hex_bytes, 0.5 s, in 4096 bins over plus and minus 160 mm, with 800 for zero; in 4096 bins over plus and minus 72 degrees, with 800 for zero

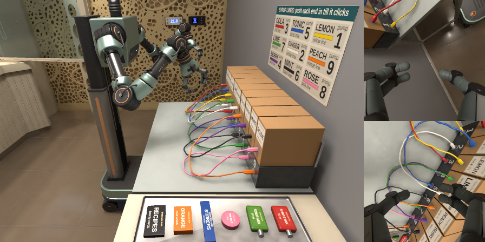R 71 350 988, 40 90 16, 76 -42 50, 53, tips 0 -36 133, 12 34 134, -12 34 134. L 89 350 1588, 30 92 -26, -75 40 52, 52, tips 0 35 133, 12 -34 134, -12 -34 134. Base. Camera 592, -1 47 88, 100 3 0

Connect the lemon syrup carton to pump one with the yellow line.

done
